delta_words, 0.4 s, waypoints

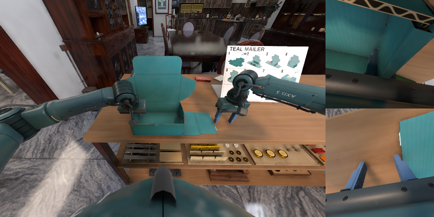R 291 389 349, 0 100 -1, -100 0 0, 60. L -126 386 383, 0 91 41, -100 0 0, 9. Base. Head 0 42. Camera 1225, 0 67 75, 100 0 0

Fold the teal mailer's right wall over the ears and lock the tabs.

R left 2 down 6 away 1 tipaway 0 L down 10 away 2 tipaway 0 close 3 B500500500
